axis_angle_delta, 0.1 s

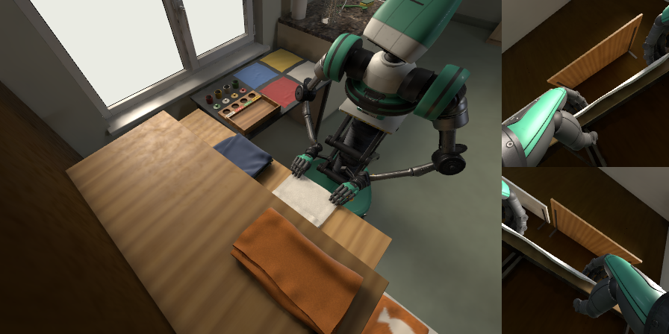R 457 -88 -14, 91 14 -40, 39 5 92, 50, tips 15 14 124, 21 79 126, 4 79 125, -12 79 122, -27 81 109. L 461 107 -16, 90 -14 -40, -40 6 -91, 50, tips 15 -14 124, 21 -79 125, 4 -80 125, -13 -80 122, -27 -81 109. Base. Camera 1035 202 949, -39 -43 -81, -69 73 -6

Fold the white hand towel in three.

right position: -0.2 0.0 -0.1; gripper: 5.0; thumb: 0.0 0.0 0.0; ring: 0.0 0.0 0.0; little: 0.0 0.0 0.0
left position: -0.1 0.0 -0.1; rotation: 0.15 0.99 0.08 0.1; gripper: 5.0; thumb: 0.0 0.0 0.0; index: 0.0 0.0 0.0; middle: 0.0 0.0 0.0; ring: 0.0 0.1 0.0; little: 0.0 0.0 0.0
base: 0.0 0.0 0.0
